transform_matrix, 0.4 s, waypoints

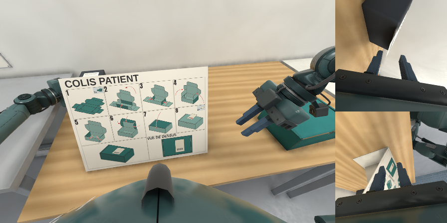R 333 -227 167, 0 46 -89, -100 0 0, 28. L 666 364 89, 81 -55 -19, 25 4 97, 40. Base. Head -3 47. Camera 110 -4 475, 69 -3 -73, -5 -100 0
right matrix: -0.005 -1.000 0.001 0.333 -0.886 0.005 0.464 -0.227 -0.464 0.001 -0.886 0.167; gripper: 0.028
left matrix: 0.523 0.255 0.813 0.666 0.835 0.036 -0.549 0.364 -0.169 0.966 -0.194 0.089; gripper: 0.040
base: 0.000 0.000 0.000
head: -0.048 0.812

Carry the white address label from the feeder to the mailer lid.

right matrix: -0.005 -1.000 0.002 0.333 -0.885 0.005 0.465 -0.227 -0.465 0.001 -0.885 0.168
left matrix: 0.522 0.253 0.815 0.683 0.837 0.035 -0.547 0.366 -0.167 0.967 -0.193 0.087
head: -0.051 0.811
